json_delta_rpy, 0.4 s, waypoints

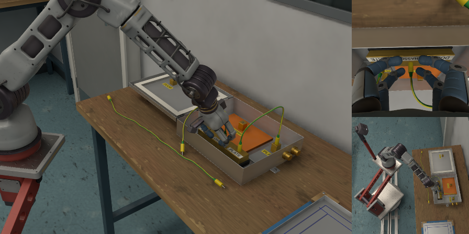R 381 -663 58, 31 -29 -90, 70 71 1, 30, tips 18 -22 130, 18 23 131, -18 20 146, -18 -20 146. Base. Camera -618 -659 758, 84 12 -54, 15 -99 2

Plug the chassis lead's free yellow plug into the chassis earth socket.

{"arm": {"position": {"x": -10.2, "y": 6.7, "z": 24.1}, "grip": 0.24, "thumb": {"thumb_x": 0.0, "thumb_y": -0.4, "thumb_z": -0.5}, "index": {"index_x": 0.0, "index_y": -0.6, "index_z": 0.5}, "middle": {"middle_x": 0.0, "middle_y": 0.1, "middle_z": 0.0}, "ring": {"ring_x": 0.0, "ring_y": 0.4, "ring_z": 0.6}}, "base": {"forward": 0.1, "left": 0.1, "turn_left": 0.0}}
